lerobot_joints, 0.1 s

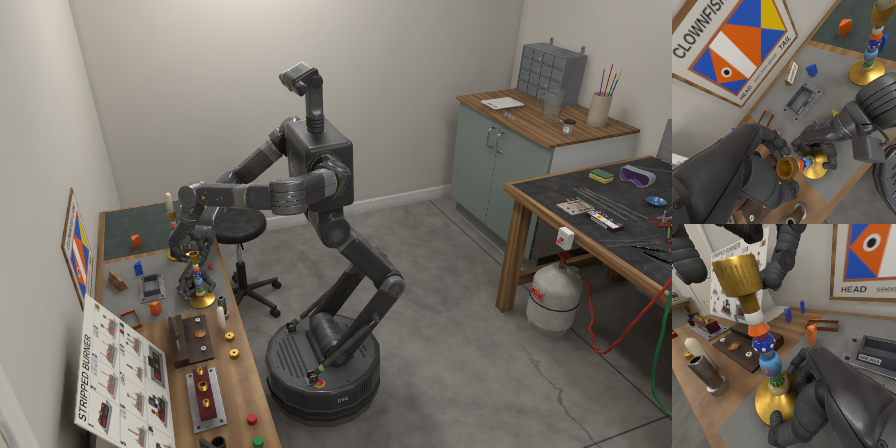R joints 58 0 -80 65 -125 27 -119, 486 239 865, -24 69 -69, 94 34 1, 36, tips 15 12 112, 15 82 114, 6 43 74, -10 40 66, -22 39 60. L joints 117 49 -118 98 96 -64 31, 486 242 1032, -30 9 -95, -92 25 31, 37, tips 15 -20 124, 24 -73 126, 7 -73 125, -10 -40 66, -22 -40 59. Torso joints 324. Base. Camera 522 1670 1943, -29 -81 -51, -94 34 -1
{"right_j1.pos": 57.9, "right_j2.pos": -0.1, "right_j3.pos": -79.9, "right_j4.pos": 65.2, "right_j5.pos": -125.0, "right_j6.pos": 27.2, "right_j7.pos": -119.3, "right_grip.pos": 38, "right_thumb_x.pos": 15.2, "right_thumb_y.pos": 11.5, "right_thumb_z.pos": 112.2, "right_index_x.pos": 15.2, "right_index_y.pos": 82.4, "right_index_z.pos": 113.6, "right_middle_x.pos": 6.4, "right_middle_y.pos": 43.3, "right_middle_z.pos": 74.1, "right_ring_x.pos": -9.8, "right_ring_y.pos": 40.2, "right_ring_z.pos": 65.7, "right_little_x.pos": -21.6, "right_little_y.pos": 38.9, "right_little_z.pos": 59.8, "left_j1.pos": 117.0, "left_j2.pos": 49.1, "left_j3.pos": -117.6, "left_j4.pos": 98.5, "left_j5.pos": 95.5, "left_j6.pos": -64.3, "left_j7.pos": 31.5, "left_grip.pos": 39, "left_thumb_x.pos": 15.0, "left_thumb_y.pos": -20.3, "left_thumb_z.pos": 124.4, "left_index_x.pos": 23.5, "left_index_y.pos": -72.7, "left_index_z.pos": 125.5, "left_middle_x.pos": 6.7, "left_middle_y.pos": -72.8, "left_middle_z.pos": 125.3, "left_ring_x.pos": -10.0, "left_ring_y.pos": -40.3, "left_ring_z.pos": 65.8, "left_little_x.pos": -21.8, "left_little_y.pos": -39.6, "left_little_z.pos": 59.2, "t1.pos": 324.3, "forward.pos": 0.0, "left.pos": 0.0, "turn_left.pos": 0.0}

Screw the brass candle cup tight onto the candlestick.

{"right_j1.pos": 57.5, "right_j2.pos": -0.4, "right_j3.pos": -80.5, "right_j4.pos": 64.0, "right_j5.pos": -124.2, "right_j6.pos": 27.0, "right_j7.pos": -120.1, "right_grip.pos": 34, "right_thumb_x.pos": 10.9, "right_thumb_y.pos": 14.4, "right_thumb_z.pos": 112.0, "right_index_x.pos": 13.0, "right_index_y.pos": 81.5, "right_index_z.pos": 114.2, "right_middle_x.pos": 6.4, "right_middle_y.pos": 43.1, "right_middle_z.pos": 73.6, "right_ring_x.pos": -9.8, "right_ring_y.pos": 40.2, "right_ring_z.pos": 65.7, "right_little_x.pos": -21.4, "right_little_y.pos": 38.9, "right_little_z.pos": 59.9, "left_j1.pos": 120.0, "left_j2.pos": 46.3, "left_j3.pos": -121.6, "left_j4.pos": 100.7, "left_j5.pos": 89.8, "left_j6.pos": -69.7, "left_j7.pos": 68.5, "left_grip.pos": 39, "left_thumb_x.pos": 14.8, "left_thumb_y.pos": -20.4, "left_thumb_z.pos": 124.4, "left_index_x.pos": 23.5, "left_index_y.pos": -72.8, "left_index_z.pos": 125.5, "left_middle_x.pos": 6.7, "left_middle_y.pos": -72.8, "left_middle_z.pos": 125.3, "left_ring_x.pos": -10.1, "left_ring_y.pos": -40.3, "left_ring_z.pos": 65.4, "left_little_x.pos": -21.6, "left_little_y.pos": -39.6, "left_little_z.pos": 59.3, "t1.pos": 325.2, "forward.pos": 0.0, "left.pos": 0.0, "turn_left.pos": 0.0}
